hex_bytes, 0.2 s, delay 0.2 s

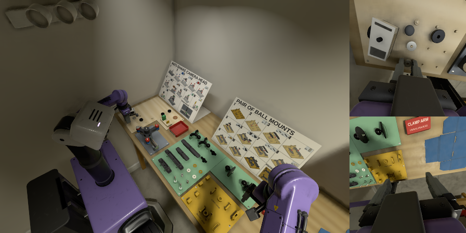R 261 583 152, 0 100 0, 61 0 -79, 94. L -345 793 777, 0 100 0, 61 0 -79, 22. Base. Camera 811, -1 70 71, 100 2 0

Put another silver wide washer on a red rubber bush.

8008008008008008000008059846B5800800800CDA800800800
